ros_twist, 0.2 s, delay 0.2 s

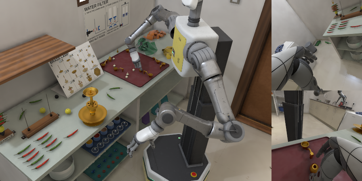R 238 -526 49, -37 4 -93, 11 99 0, 33, tips 13 17 134, 16 85 136, 7 47 80, -11 43 72. L 421 499 224, 0 0 -100, -99 -17 0, 104, tips 9 10 133, 25 -112 135, 7 -113 135, -11 -113 131. Base. Camera 601 1301 1189, -14 -79 -60, -99 16 2

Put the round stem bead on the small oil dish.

right_twist: {linear: {x: 0.003, y: 0.001, z: -0.042}, angular: {x: 0.00, y: 0.00, z: 0.00}}
right_gripper: {position: 0.023}
right_thumb: {thumb_x: 0.003, thumb_y: 0.009, thumb_z: 0.000}
right_index: {index_x: -0.001, index_y: -0.019, index_z: 0.000}
right_middle: {middle_x: 0.000, middle_y: 0.000, middle_z: 0.000}
right_ring: {ring_x: 0.000, ring_y: 0.000, ring_z: 0.000}
left_twist: {linear: {x: 0.000, y: 0.000, z: 0.000}, angular: {x: 0.00, y: 0.00, z: 0.00}}
left_gripper: {position: 0.104}
left_thumb: {thumb_x: 0.000, thumb_y: 0.000, thumb_z: 0.000}
left_index: {index_x: 0.000, index_y: 0.000, index_z: 0.000}
left_middle: {middle_x: 0.000, middle_y: 0.000, middle_z: 0.000}
left_ring: {ring_x: 0.000, ring_y: 0.000, ring_z: 0.000}
cmd_vel: {linear: {x: 0.000, y: 0.000}, angular: {z: 0.00}}
